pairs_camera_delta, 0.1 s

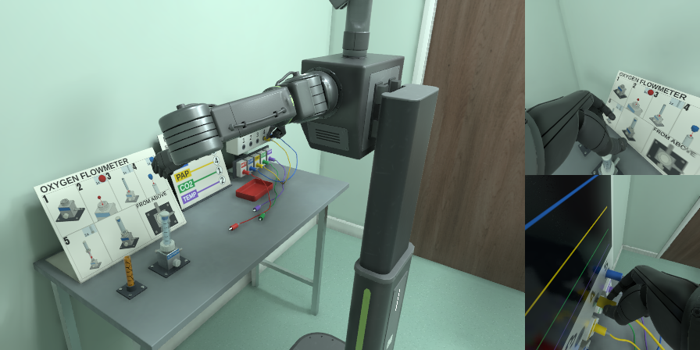R 29 -177 1814, -64 70 32, 53 10 85, 2, tips 11 29 103, 13 50 105, 6 37 53, -8 36 47, -18 35 43. L -273 -15 1087, -31 47 83, 88 -18 43, 21, tips 13 -16 104, 13 -63 106, 5 -36 62, -8 -34 55, -18 -33 50. Base. Camera 736, 1 -92 -40

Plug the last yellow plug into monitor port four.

R: position x=-2 y=+0 z=+0 rotation rx=+0.1 ry=-0.2 rz=+0.1 grip=-2 thumb thumb_x=+1 thumb_y=+6 thumb_z=-2 index index_x=+1 index_y=-7 index_z=-3 middle middle_x=+0 middle_y=+0 middle_z=+0 ring ring_x=+0 ring_y=+0 ring_z=+0 little little_x=+1 little_y=-1 little_z=+1 | L: position x=-1 y=+0 z=+0 rotation rx=-0.1 ry=+0.0 rz=+0.0 grip=-1 thumb thumb_x=+0 thumb_y=+0 thumb_z=+0 index index_x=+0 index_y=+0 index_z=-1 middle middle_x=+0 middle_y=-1 middle_z=+0 ring ring_x=+0 ring_y=+0 ring_z=+0 little little_x=+0 little_y=+0 little_z=+0 | base forward=+0 left=+0 turn_left=+0.0
